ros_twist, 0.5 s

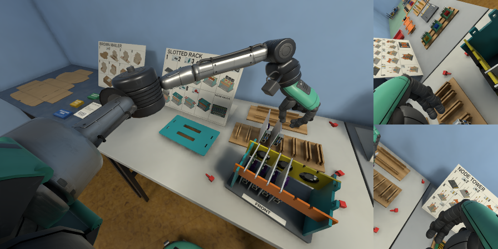R 380 -356 1129, 0 0 -100, 100 1 0, 12, tips 15 34 125, 24 60 126, 6 61 125, -10 40 66, -21 39 60. L 564 -70 971, 18 1 -98, 6 100 3, 12, tips 15 -33 125, 23 -60 126, 6 -61 126, -10 -40 66, -22 -39 59. Base. Head 28 37. Camera 136 41 1288, 62 37 -69, 46 -88 -6

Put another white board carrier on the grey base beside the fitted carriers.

right_twist: {linear: {x: 0.000, y: 0.000, z: 0.000}, angular: {x: 0.00, y: 0.00, z: 0.00}}
right_gripper: {position: 0.012}
right_thumb: {thumb_x: 0.000, thumb_y: 0.000, thumb_z: 0.000}
right_index: {index_x: 0.000, index_y: 0.000, index_z: 0.000}
right_middle: {middle_x: 0.000, middle_y: 0.000, middle_z: 0.000}
right_ring: {ring_x: 0.000, ring_y: 0.000, ring_z: 0.000}
right_little: {little_x: 0.000, little_y: 0.000, little_z: 0.000}
left_twist: {linear: {x: 0.082, y: 0.008, z: -0.040}, angular: {x: 0.05, y: -0.01, z: 0.09}}
left_gripper: {position: 0.012}
left_thumb: {thumb_x: 0.000, thumb_y: 0.000, thumb_z: 0.000}
left_index: {index_x: 0.000, index_y: 0.000, index_z: 0.000}
left_middle: {middle_x: 0.000, middle_y: 0.000, middle_z: 0.000}
left_ring: {ring_x: 0.000, ring_y: 0.000, ring_z: 0.000}
left_little: {little_x: 0.000, little_y: 0.000, little_z: 0.000}
cmd_vel: {linear: {x: 0.000, y: 0.000}, angular: {z: 0.000}}
head: {pan: 0.00, tilt: 0.00}
